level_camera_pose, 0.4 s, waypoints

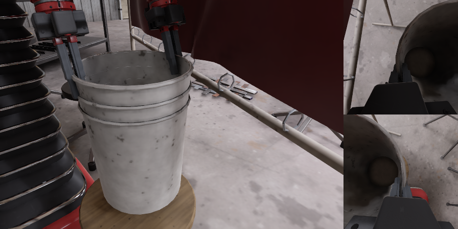R -174 173 401, 17 96 -21, -81 1 -59, 5. L 13 171 535, 22 93 -30, -81 0 -58, 7. Camera 978, 0 48 87, 100 0 0
R457543350517596479419501441005 L503543384522593470419500442007

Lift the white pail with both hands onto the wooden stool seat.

R455553346516596478419500441000 L501553379521593469418500443000
